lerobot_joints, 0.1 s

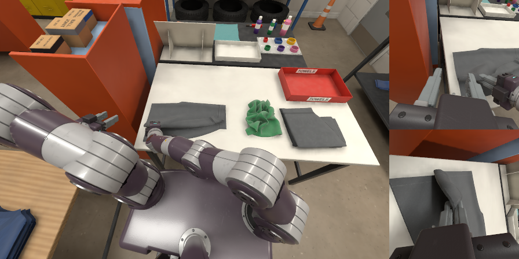R joints -67 42 75 17 -91 29 41, 393 314 91, 69 39 -61, 64 6 77, 6. L joints 78 1 55 100 -100 -61 27, 311 455 249, 86 -12 -50, -14 -99 -1, 46. Torso joints 754. Base. Head 12 60. Camera 6 17 813, 49 10 -87, 20 -98 0
{"right_j1.pos": -66.7, "right_j2.pos": 42.4, "right_j3.pos": 74.7, "right_j4.pos": 17.1, "right_j5.pos": -90.7, "right_j6.pos": 28.8, "right_j7.pos": 41.0, "right_grip.pos": 7, "left_j1.pos": 78.4, "left_j2.pos": 1.2, "left_j3.pos": 55.0, "left_j4.pos": 99.7, "left_j5.pos": -100.1, "left_j6.pos": -61.0, "left_j7.pos": 27.0, "left_grip.pos": 49, "t1.pos": 754.1, "forward.pos": 0.0, "left.pos": 0.0, "turn_left.pos": 0.0, "pan.pos": 11.6, "tilt.pos": 60.1}

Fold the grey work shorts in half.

{"right_j1.pos": -68.4, "right_j2.pos": 45.1, "right_j3.pos": 77.9, "right_j4.pos": 11.7, "right_j5.pos": -96.3, "right_j6.pos": 32.9, "right_j7.pos": 45.6, "right_grip.pos": 6, "left_j1.pos": 78.4, "left_j2.pos": 1.1, "left_j3.pos": 55.0, "left_j4.pos": 99.7, "left_j5.pos": -100.1, "left_j6.pos": -61.0, "left_j7.pos": 27.0, "left_grip.pos": 49, "t1.pos": 754.1, "forward.pos": 0.0, "left.pos": 0.0, "turn_left.pos": 0.0, "pan.pos": 11.4, "tilt.pos": 60.1}
